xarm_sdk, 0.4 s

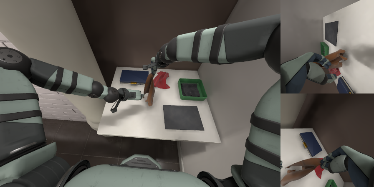R 558 -32 269, 0 0 -100, 97 24 0, 0, tips 12 34 105, 20 40 105, 5 41 105, -8 36 47. L 487 59 140, 65 -1 -76, 2 100 0, 26, tips 13 -20 105, 20 -58 105, 6 -58 105, -8 -33 55. Base. Head 5 54. Camera 127 7 670, 58 5 -81, 8 -100 0
right.set_servo_cartesian([557.6, -32.2, 269.3, -179.9, 0.1, 104.0])
right.set_gripper_position(0)
right.move_thumb(11.9, 33.5, 104.7)
right.move_index(19.7, 39.9, 104.9)
right.move_middle(5.4, 40.9, 105.4)
right.move_ring(-8.4, 36.0, 46.7)
left.set_servo_cartesian([486.8, 58.5, 140.0, 179.9, 40.3, 178.9])
left.set_gripper_position(270)
left.move_thumb(12.7, -20.2, 104.8)
left.move_index(19.6, -58.5, 105.0)
left.move_middle(5.6, -58.3, 105.0)
left.move_ring(-8.4, -33.4, 55.2)
base.move(0.0, 0.0, 0.0)
head.move(4.6, 54.4)

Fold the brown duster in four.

right.set_servo_cartesian([557.5, -32.1, 269.3, -179.8, 0.1, 103.9])
right.move_thumb(16.8, 66.0, 87.0)
right.move_index(14.6, 24.4, 97.3)
right.move_middle(3.5, 25.9, 95.6)
right.move_ring(-8.4, 36.1, 46.6)
left.set_servo_cartesian([487.2, 32.3, 118.9, 180.3, 47.7, 179.2])
left.set_gripper_position(272)
left.move_thumb(12.6, -20.2, 104.9)
left.move_index(19.6, -58.5, 104.9)
left.move_middle(5.6, -58.4, 105.0)
left.move_ring(-8.5, -33.8, 54.8)
base.move(0.0, 0.2, 0.0)
